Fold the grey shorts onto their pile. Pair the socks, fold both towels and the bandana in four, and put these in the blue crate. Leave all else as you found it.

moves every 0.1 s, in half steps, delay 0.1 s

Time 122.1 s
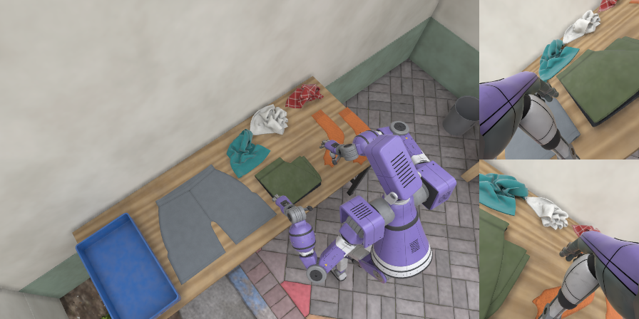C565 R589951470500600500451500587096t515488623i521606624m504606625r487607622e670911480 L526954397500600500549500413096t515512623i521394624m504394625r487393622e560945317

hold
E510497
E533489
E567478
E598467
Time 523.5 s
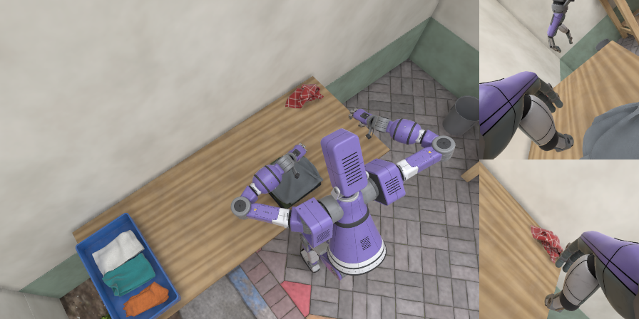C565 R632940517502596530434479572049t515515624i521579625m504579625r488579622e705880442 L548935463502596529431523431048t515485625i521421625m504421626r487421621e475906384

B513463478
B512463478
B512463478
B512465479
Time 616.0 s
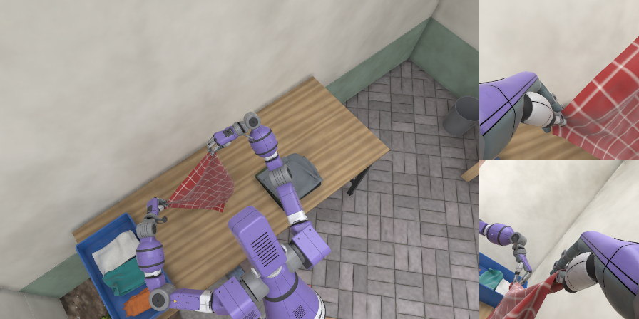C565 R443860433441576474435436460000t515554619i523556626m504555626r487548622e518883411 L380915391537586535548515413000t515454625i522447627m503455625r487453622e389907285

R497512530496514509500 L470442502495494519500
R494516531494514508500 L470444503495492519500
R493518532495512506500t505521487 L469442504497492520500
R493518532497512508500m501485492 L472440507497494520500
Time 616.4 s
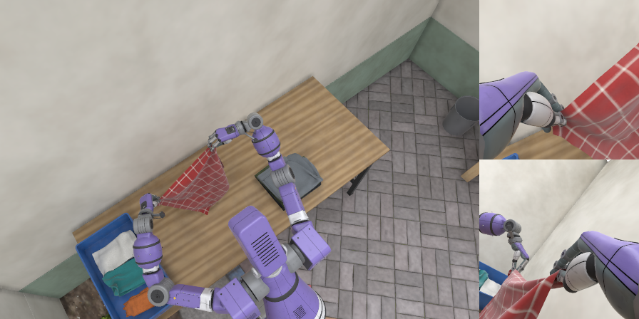C565 R443863440434572477435431469000t514557618i523556626m504557627r487548622e521887413 L373903392522592533549519415000t515453625i522446627m503455625r487453622e389900289

R496520532496514509500 L479444511497494520500
R494524534494514508500t506519488 L483446515496492522500e505460526
R493526535494514508500 L485450519496492522500e507458528
R494524534496514509500 L489450521496492522500
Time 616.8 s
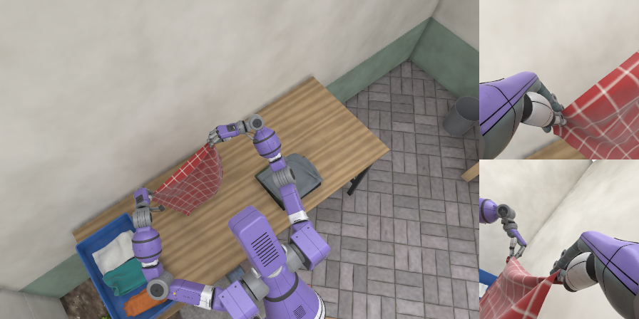C565 R441867447428567481437426478000t514558617i523556626m505559628r487548622e522892413 L368891394506595532550525417000t515453624i522446627m503455625r487453622e389892295

R496528535496516509500 L492454524497492523500
R496530538494516508500 L492456527497492523500
R497528533494512508500 L495462526497494520500
R494524528495510506500 L497468523497494518500
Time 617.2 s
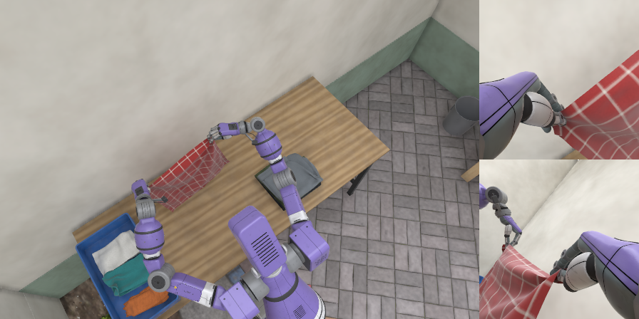C565 R440873455422561487440421487000t514558617i523555626m505559628r487548622e524898413 L365881399489595529550531419000t515453624i522446627m503455625r487453622e392884302

R495518519498510506500 L498478516497496513500
R497512513499508504500 L500484513498498509500
R501508508 L500490507498498506500
R500502503 L500498503
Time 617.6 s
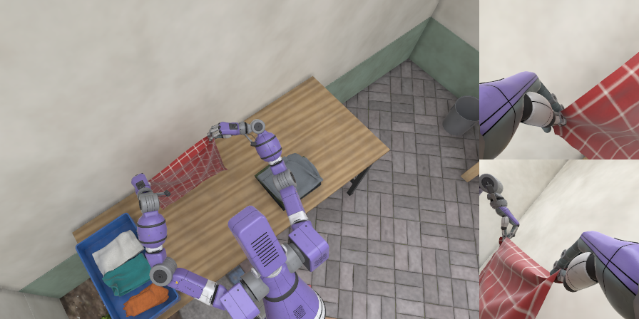C565 R439876459419558490442419492000t514558617i523555626m505559628r487548622e524902413 L365877403480594527550533420000t515453624i522446627m503455625r487453622e394880307

hold
hold
hold
hold
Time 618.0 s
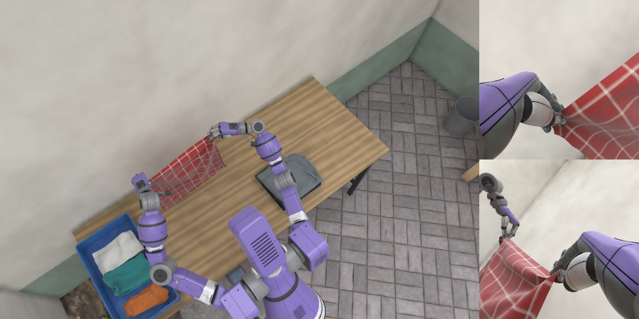C565 R439877459419558490442419492000t514558617i523555626m505559628r487548622e524903413 L365877403480594527550534420000t515453624i522446627m503455625r487453622e395880308

hold
hold
hold
hold
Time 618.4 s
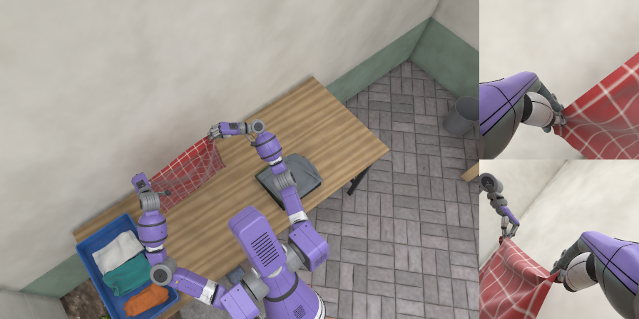C565 R439877459419558490442419492000t514558617i523555626m505559628r487548622e524903413 L365877403480594527550534420000t515453624i522446627m503455625r487453622e394880308

hold
hold
hold
hold
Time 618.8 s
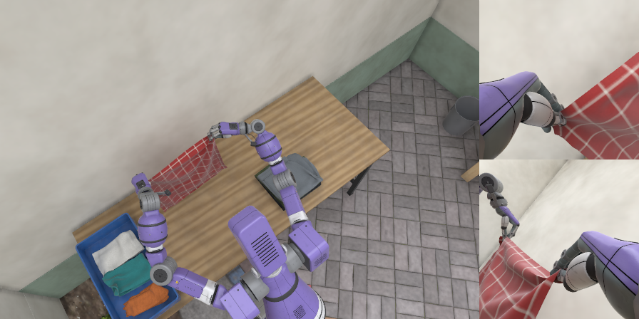C565 R439877459419558490442419492000t514558617i523555626m505559628r487548622e524903413 L365877403480594527550534420000t515453624i522446627m503455625r487453622e394880308

hold
hold
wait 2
R492506501 L490504500
R480514503498500499500 L480508500
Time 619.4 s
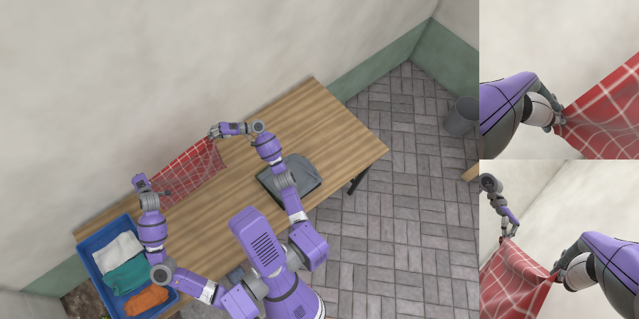C565 R439877459419558490442419492000t514558617i523555626m505559628r487548622e524903413 L365877403480594527550534420000t515453624i522446627m503455625r487453622e394880308

R470522500 L473516499
R468528498500500497500 L468522498502500501500
R471536498 L470528497
R477538497501500498500 L478532496
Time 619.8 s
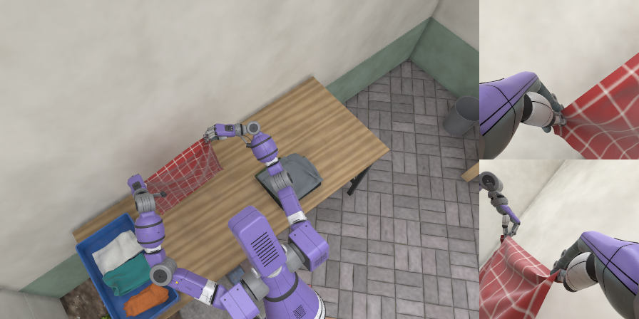C565 R433882459420559489441420493000t514558617i523555626m505559628r487548622e520902412 L358881403479594527550534420000t515453624i522446627m503455625r487453622e394882308

R487542497501500496500 L488538496
R498544496 L496540495
R506544492500500497500 L506542489500502500500
R511542486500500497500 L511542486500504500500e488522466
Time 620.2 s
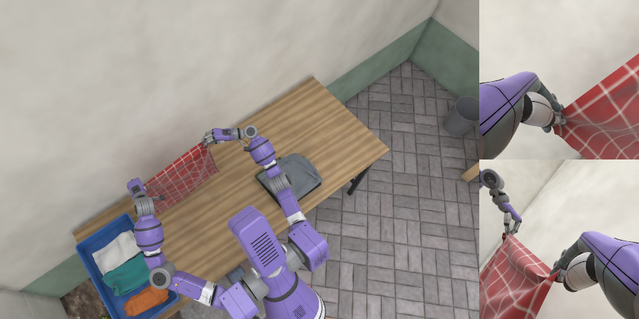C565 R431891458422561490439421492000t514558617i523555626m505559628r487548622e519907411 L356889402479594528549534420000t515453624i522446627m503455625r487453622e392886305

R516536479501500496500 L516536479497504500500
R521530473 L519530475496502499500
R526524469500500497500e545544497 L524526468495502496500
R527522465 L527524465495504496500
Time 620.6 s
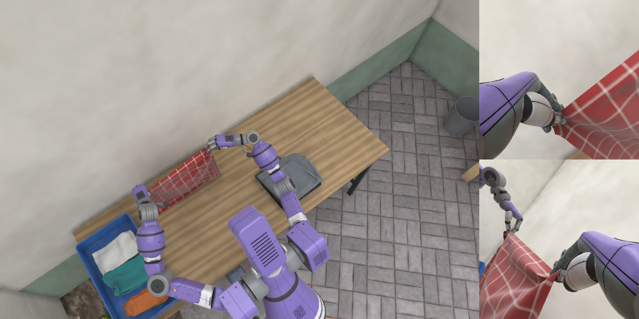C565 R435899453423563490437422492000t514558617i523555626m505559628r487548622e525917410 L360896397480594526547533418000t515453624i522446627m503455625r487453622e390891298

R528522463500500497500 L527524465494504498500
R527526465 L526524467495504496500
R524528468500498497500 L523528470495504496500
R522530471500498497500 L522530471494504498500
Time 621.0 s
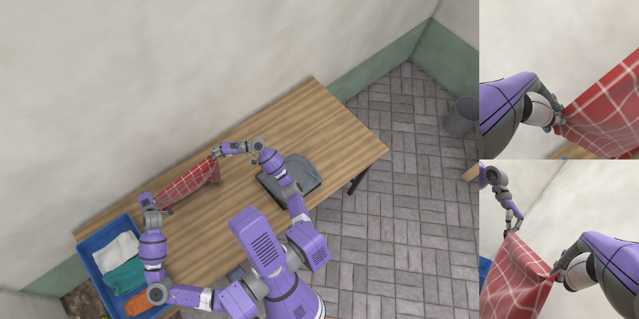C565 R441904446424565490436424492000t514558617i523555626m505559628r487548622e535926409 L366902389482595524546530416000t515453624i522446627m503455625r487453622e389894290

R521530473 L521532473496504499500
R521534473500500497500 L521532473497504498500
R521534473501500496500 L521534473495504496500
R521534473 L519534475494506498500
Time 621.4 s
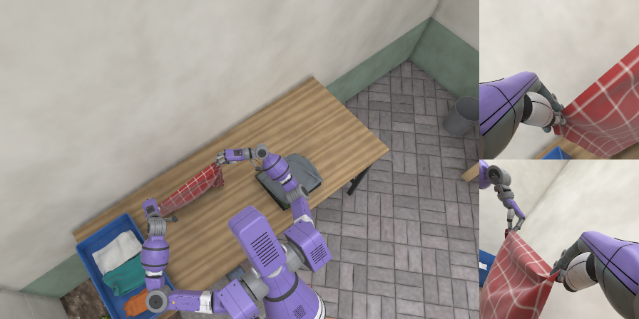C565 R445911440426566491434425492000t514558617i523555626m505559628r487548622e542933406 L371909383484596522544527414000t515453624i522446627m503455625r487453622e388897283

R521536473500500497500 L519536475
R519534475500500497500 L519534475497504498500
R519534475500498497500 L519534475495504496500
R519534475500498497500 L519536475494504498500
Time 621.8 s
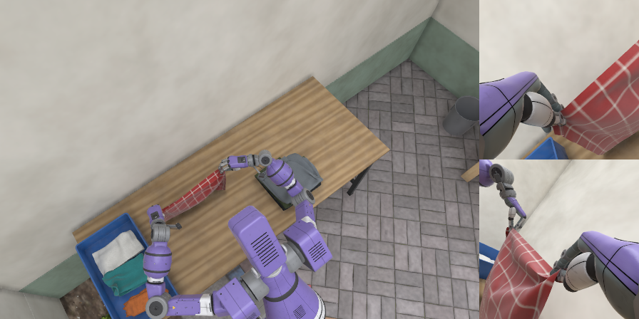C565 R450919434427568491433427492000t514558617i523555626m505559628r487548622e549938402 L375916377486597519541523412000t515453624i522446627m503455625r487453622e388899276

R519536475500500497500 L519536475496504499500
R519534475501500496500 L519534475497506498500e503500472
R521534473 L519534475495506496500e503498472
R521534473 L521534473495504496500
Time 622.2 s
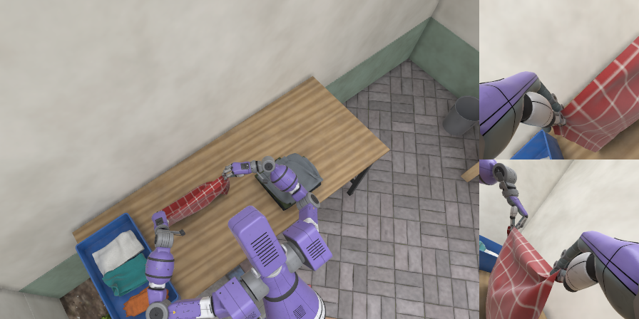C565 R454926428429570491431428491000t514558617i523555626m505559628r487548622e555943398 L379924372488598517538520410000t515453624i522446627m503455625r487453622e389901270

R518534473500500497500 L521534473497504498500
R518534473501500496500 L519534475494504498500
R521534473501500496500 L519536475494504498500
R522534474 L519534475495504496500
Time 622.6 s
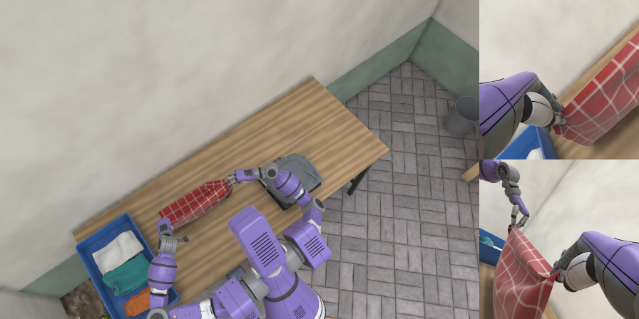C565 R458934422430571491429430491000t514558617i523555626m505559628r487548622e562946393 L384932366490599514536516408000t515453624i522446627m503455625r487453622e390901264

R521534473500498497500e531506479 L521534473495504496500
R519534472501498496500 L521532473497504498500
R521534473501500496500 L519534475497504498500
R519534475500500497500 L519534475495504496500
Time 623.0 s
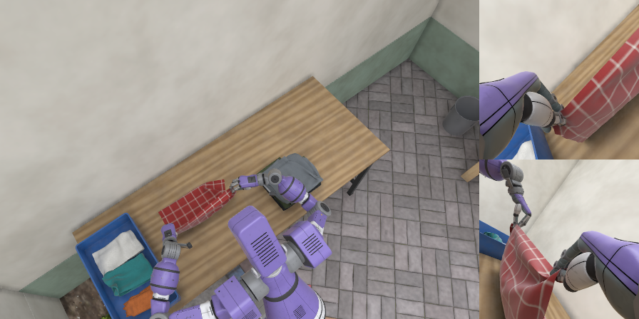C565 R463941416432573491428432490000t514558617i523555626m505559628r487548622e569948388 L388939360492599511534513407000t515453624i522446627m503455625r487453622e391902258

R519532475500500497500 L521534473495504496500
R521534473500500497500 L519534475496504499500
R518530476500500497500 L517530478496504499500
R515526481500500497500 L515526481497504498500
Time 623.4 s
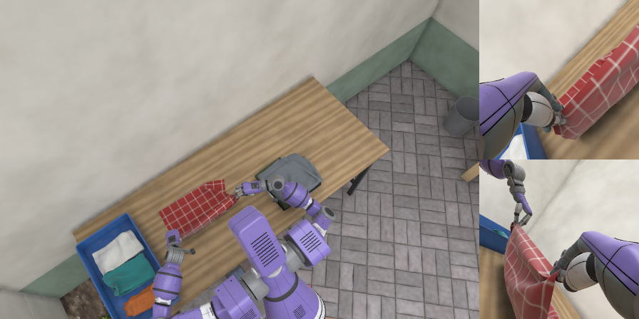C565 R467949410433574491427433491000t514558617i523555626m505559628r487548622e575950382 L392946354494599508531510405000t515453624i522446627m503454625r487453622e393902253

R511518486 L511518486
R509514489500500497500 L509514489498502499500
hold
R501502498 L501502498
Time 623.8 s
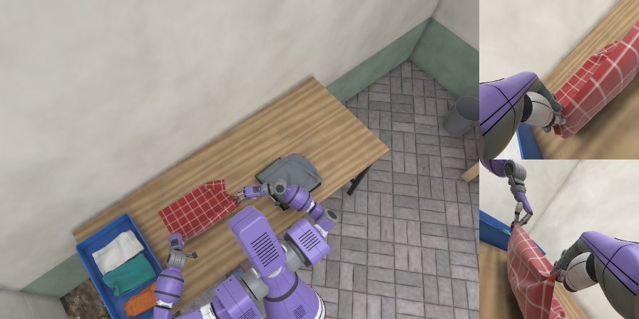C565 R470952408435575491425434491000t514558617i523555626m505559628r487548622e578951378 L395950351495600507529509405000t515453624i522446627m503454625r487453622e394901250

hold
hold
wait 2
L500500500498500499500
R504502495 L504502495
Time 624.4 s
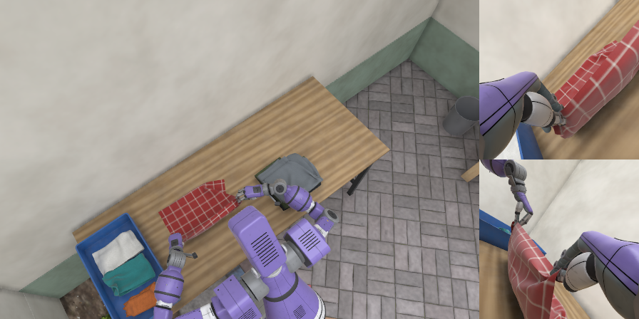C565 R470952408435575491425434491000t514558617i523555626m505559628r487548622e578951378 L395950351495600507529508405000t515453624i522446627m503454625r487453622e394901250

R510504487 L509504489497500498500
R517504481 L515504481494500495500
R521506476 L518506473492500494500
R523506473 L520508470489500494500
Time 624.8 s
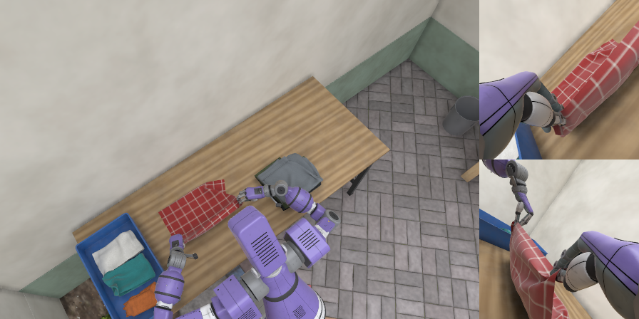C565 R472953405435575491425434491000t514558617i523555626m505559628r487548622e581951376 L397951349497600505530505405000t515453624i522446627m503454625r487453622e395901249

R525508471 L520508470489500494500
R525508471 L523508470490500493500
R526508469 L523508467489500491500
R524508468 L522508469489500491500
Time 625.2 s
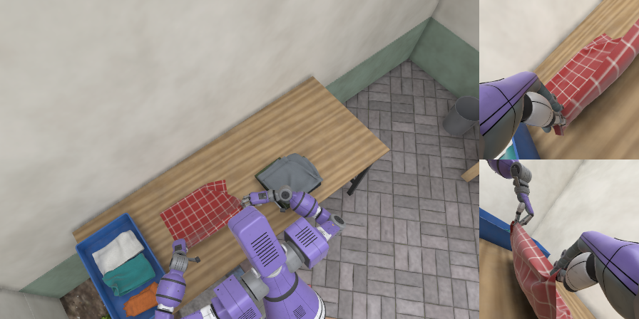C565 R477954399435575491425434491000t514558617i523555626m505559628r487548622e587950370 L401953342502600498530497405000t515453624i522446627m503454625r487453622e396899245

R523508470 L520508470490500493500
R525506471 L522508469490500493500
R526508469 L523508470490500493500
R526508469 L522508469489500491500
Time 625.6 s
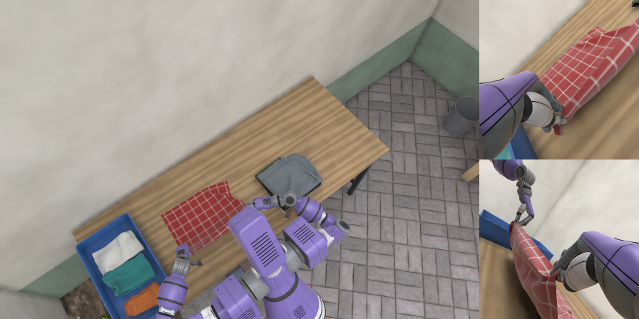C565 R482956392435575491425434491000t514558617i523555626m505559628r487548622e592949363 L406954335508599490529488405000t515453624i522446627m503454625r487453622e397897242

R525508471 L520508470489500491500
R522506474 L518508473490500493500
R519504479 L517506478494500495500
R515504484 L513506483495502496500
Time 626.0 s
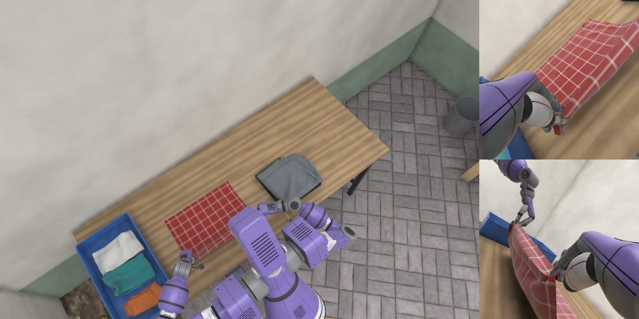C565 R487958386434575491425434491000t514558617i523555626m505559628r487548622e597948355 L411956328513598483529480406000t515452624i522446627m503454625r487453622e399896240

R510504487 L508504486495500496500
L503502492497500498500
hold
R502500501
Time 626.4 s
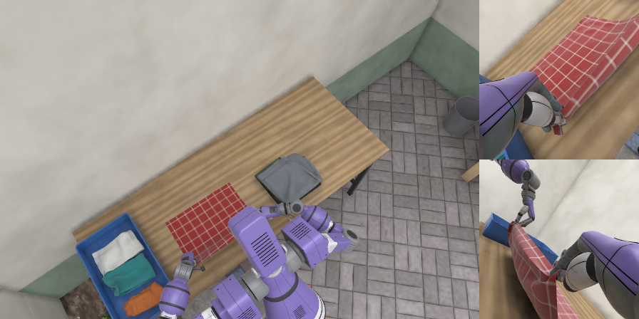C565 R490958383435575491425434491000t514558617i523555626m505559628r487548622e599947351 L413957325515597480528476407000t515452624i522446627m503454625r487453622e400895238

hold
hold
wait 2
R494496508503498500500 L494496508
R488490516504498498500 L488490519
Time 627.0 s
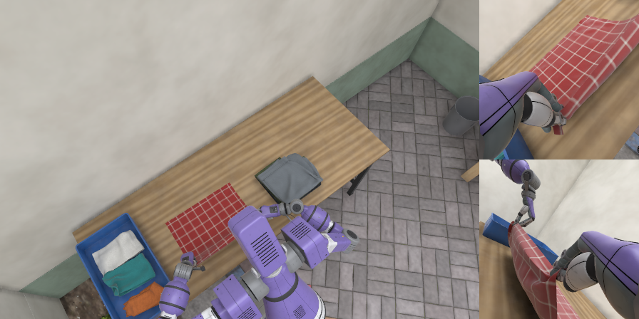C565 R490958383435575491425434491000t514558617i523555626m505559628r487548622e599947351 L413957325515597480528476407000t515452624i522446627m503454625r487453622e400895238

R482484524505496496500 L480488530
R478482531505494496500 L475486536500498500500
R476484535505494496500 L471486541
R474486538505494496500 L470488545499498502500
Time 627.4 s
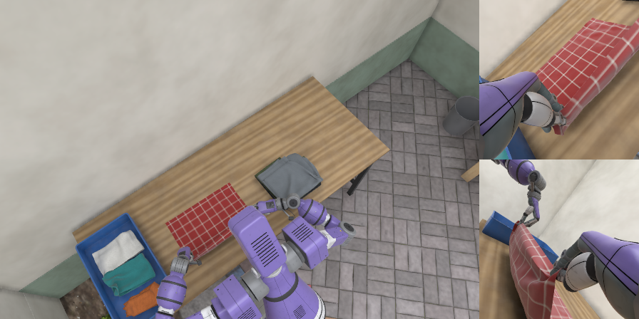C565 R485955389437577492424436485000t514558617i523555626m505560628r487548622e596947360 L409954332515597480529476407000t515452624i522446627m503454625r487453622e397898244

R474488541506492495500 L470490545e481512548
R474490541508492496500 L470492545
R474492538508492496500 L469496544500498500500
R472496539506492495500 L469500544
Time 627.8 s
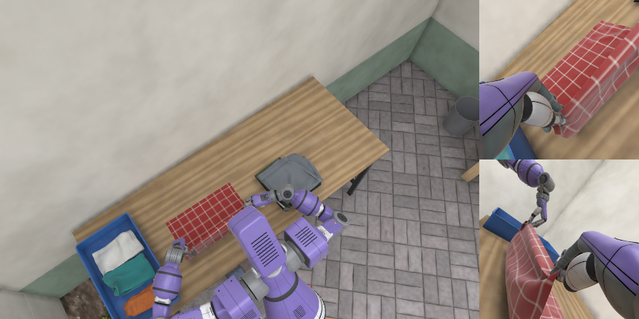C565 R480953397440579492424440478000t514558617i523555626m505560628r487548622e589946373 L402952342515597480529476408000t515452624i522446627m503454625r487453622e393901253

R471500541506494495500 L469502544
R471504541508494496500 L469504544500498503500
R471508541508492496500 L468508546
R470512542508492496500 L468514546
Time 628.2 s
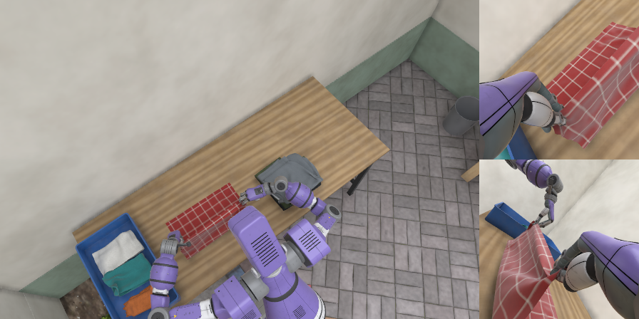C565 R474953406443582493423444470000t514558617i523555626m505560628r487548622e581946382 L395953352515597480531476408000t515452624i522446627m503454625r487453622e390905263

R470516542508492496500 L469518544500498500500
R473518542509492494500 L470520542
R472520539508492493500 L470520542500498503500
R472520539506494495500 L470522542500496503500
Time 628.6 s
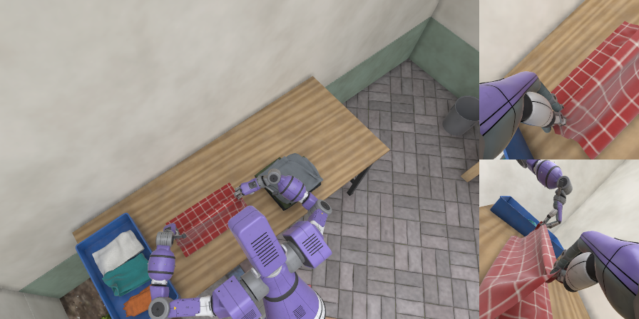C565 R468957415447584494423449462000t514558617i523555626m505560628r487548622e570947389 L389957361516597480532475408000t515452624i522446627m503454625r487453622e390908273

R472522539508494496500 L471524541
R474524538508494496500 L472524539e502506540
R474526538508494496500 L472528539502498501500
R475528536506494495500 L474530538
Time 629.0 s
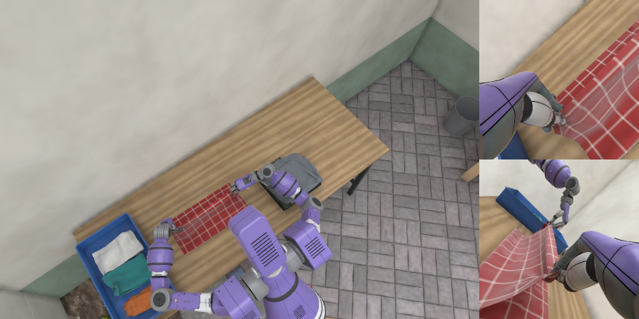C565 R462962424449586495424453456000t514558617i523555626m505560628r487548622e559946394 L383962370515597480534476409000t515452624i522446627m503454625r487453622e390911282

R476534535506494495500 L475538536499498502500
R476534535507494498500 L476536535
R477536533507494498500 L477538533502498501500
R478536531506494495500 L477540533502498501500
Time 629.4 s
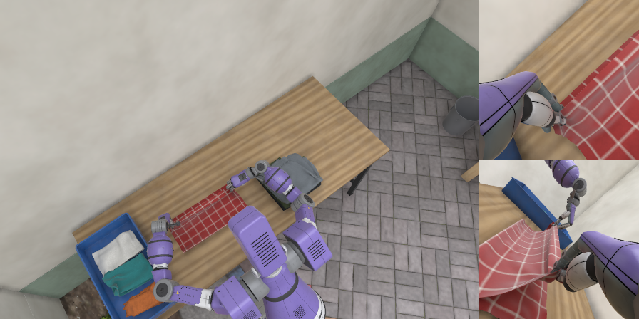C565 R456970431452587497425457450000t514558617i523555626m505560628r487548622e549944397 L377970378515597480535475410000t515452624i522446627m503454625r487453622e392914292

R480538530 L478540531
R482538527 L481540528
R485536523 L483538525
R488530519 L487532520
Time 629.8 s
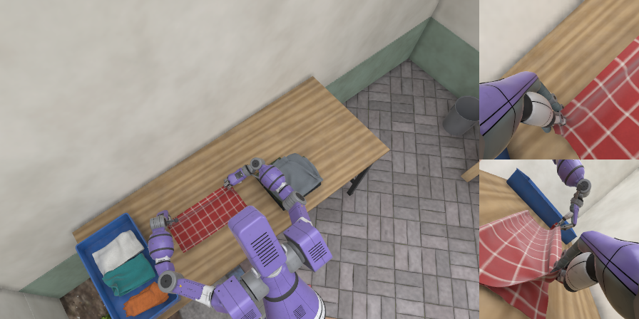C565 R452978438454589497425459447000t514558617i523555626m505560628r487548622e538942399 L373979385516597480535476410000t515452624i522446627m503454625r487453622e395917301

R492524514 L489526514
R494516511 L493518510
hold
R499502502
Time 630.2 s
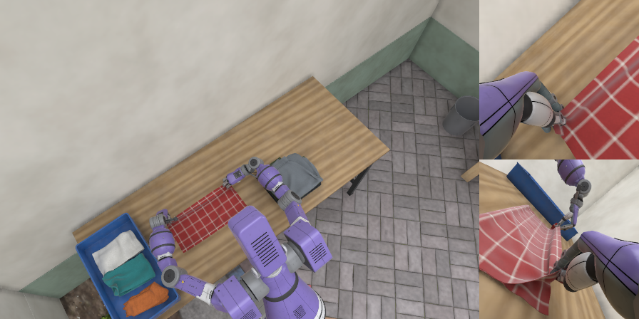C565 R450983440454588497425459447000t514558617i523555626m505560628r487548622e532940400 L371984388515597480536476410000t515452624i522446627m503454625r487453622e398920307

L500500500
hold
hold
R502500501
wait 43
R498502503502500501500 L498502503
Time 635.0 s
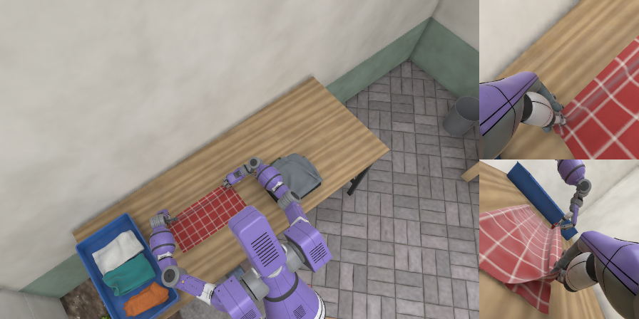C565 R450983441454589498425459447000t514558617i523555626m505560628r487548622e532940400 L371984388515597480536476410000t515452624i522446627m503454625r487453622e398920307

R496506505 L496504505
R494508508504500501500 L494506508
R491510511504500501500 L490508510
R489510514504500501500 L490510513499498502500
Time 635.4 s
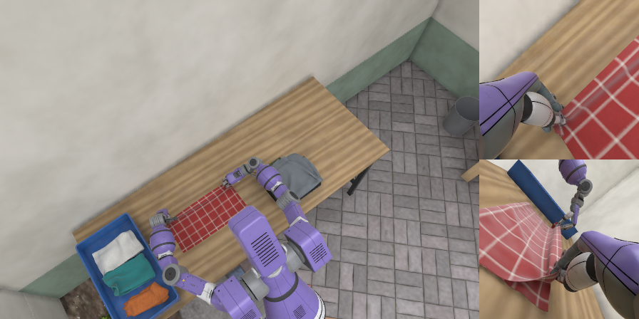C565 R449984442453588499426460447000t514558617i523555626m505560628r487548622e530939400 L370985389515597480536476410000t515452624i522446627m503454625r487453622e399920309

R488512516504502501500 L489512514
R489514514506502502500 L489512514
R491512516 L490510513
R492510514504500501500 L491510511
